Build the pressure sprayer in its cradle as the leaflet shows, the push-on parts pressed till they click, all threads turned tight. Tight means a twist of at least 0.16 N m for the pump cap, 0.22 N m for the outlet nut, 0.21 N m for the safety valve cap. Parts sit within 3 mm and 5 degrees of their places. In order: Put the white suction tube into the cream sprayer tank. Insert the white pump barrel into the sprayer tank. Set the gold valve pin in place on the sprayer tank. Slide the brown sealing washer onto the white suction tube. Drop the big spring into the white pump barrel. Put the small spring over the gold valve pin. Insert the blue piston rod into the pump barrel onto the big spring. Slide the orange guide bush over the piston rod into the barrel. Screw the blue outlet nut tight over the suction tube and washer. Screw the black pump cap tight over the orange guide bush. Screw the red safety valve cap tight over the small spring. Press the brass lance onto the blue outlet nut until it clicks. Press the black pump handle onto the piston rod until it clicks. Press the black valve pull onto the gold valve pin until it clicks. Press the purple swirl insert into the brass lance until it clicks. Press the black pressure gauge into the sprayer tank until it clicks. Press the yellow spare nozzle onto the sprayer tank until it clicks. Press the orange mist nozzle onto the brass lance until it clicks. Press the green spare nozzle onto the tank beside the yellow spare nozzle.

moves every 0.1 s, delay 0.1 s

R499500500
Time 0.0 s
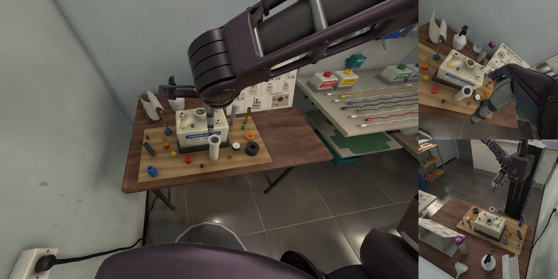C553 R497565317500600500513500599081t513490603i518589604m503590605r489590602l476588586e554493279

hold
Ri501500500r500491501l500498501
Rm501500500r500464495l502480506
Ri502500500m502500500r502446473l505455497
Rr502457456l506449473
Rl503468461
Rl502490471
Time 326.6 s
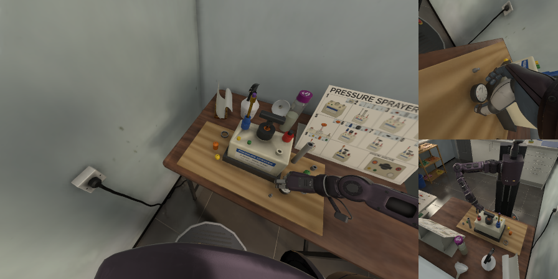C553 R567637294507596527403500525056t512505604i520574605m505574605r492533556l482532550e611554232

hold
hold
hold
Rt500505500i500495500m500495500
R498498500
Rt500505500i500495500m500495500
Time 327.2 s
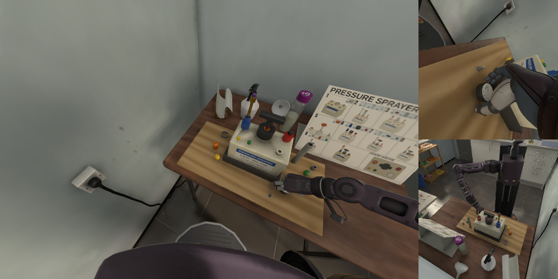C553 R568639293507596527403500525052t513507605i520571605m505572605r492533556l482532550e611554233

Rt500504500i500495500m500495500
Rt500504500i500495500m500495500
R499500500t500504500i500495500m500495500
Rt500504500i500495500m500495500
Rt500499500i500495500m500495500e499502497
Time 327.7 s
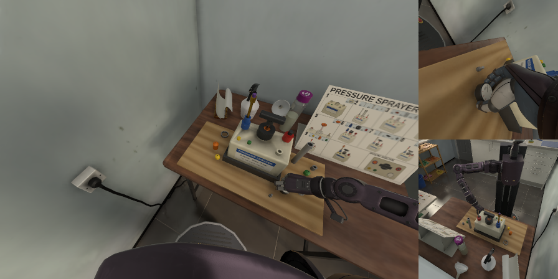C553 R567638293507596527403500525039t513513605i520564605m505564605r492533556l482532550e611554233

Rt500503500i500499500m500499500
R499498500t501511498i500497499m500497498r500501498l501501498
R499491500t501518497i499494499m500494498r500500497
R499482500t501519496i499492498m500492497
R499471500t501518496i499490498m500490497r500500498l500500498
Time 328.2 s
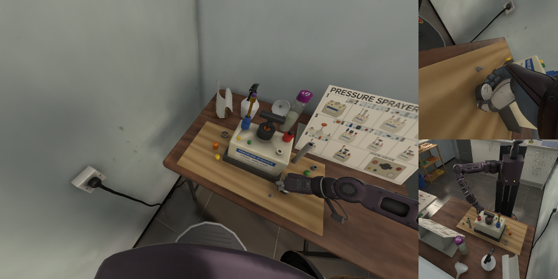C553 R567636293507596527403500525036t513515604i520563605m505563605r492534554l482533548e611554230

R499462500r500500498
R498453500r500500498l500500498
R498448501r500500498l501500498
R495446507
R492450514m499490498r500500498l500500498
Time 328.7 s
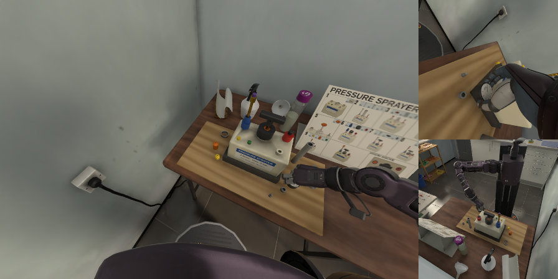C553 R567618293507596527403500525035t513515604i520562605m506563605r492533551l482533546e611553221

R486456525
R482462534
R479468541r500501499l500501499
R478475542
R482491533
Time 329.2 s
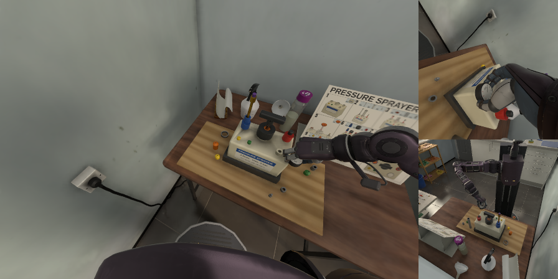C553 R560597308507596527403500525035t513515604i520562605m505563605r492534549l482534544e611548237

R487505522r499501499l500501499
R493509511
hold
R499501500
Rt501518496r500501499
